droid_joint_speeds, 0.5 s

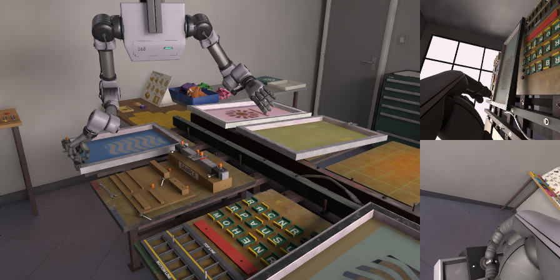R joints -26 1 107 -33 -94 113, 204 -383 36, 2 1 -100, -36 -93 -1, 0, tips 13 36 108, 22 55 110, 5 45 63, -12 43 56, -28 40 51. L joints -24 35 132 -11 -51 4, 427 413 282, 42 53 -74, -90 36 -26, 96, tips 15 12 123, 26 -105 124, 5 -106 125, -16 -106 122, -40 -102 103. Torso joints 707. Base. Camera 1662 -145 668, -90 23 -36, 25 97 0

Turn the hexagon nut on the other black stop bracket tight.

[0.06, 0.01, -0.03, 0.05, -0.13, 0.14, 1.00, 0.002, 0.002, -0.001, 0.000, 0.000, 0.000, 0.000, 0.000, 0.000, 0.000, 0.000, 0.000, 0.000, 0.000, 0.000, 0.00, 0.00, 0.00, 0.00, 0.00, 0.00, 0.00, 0.000, 0.000, 0.000, 0.000, 0.000, 0.000, 0.000, 0.000, 0.000, 0.000, 0.000, 0.000, 0.000, 0.000, 0.000, 0.000, 0.000, 0.000, 0.000]
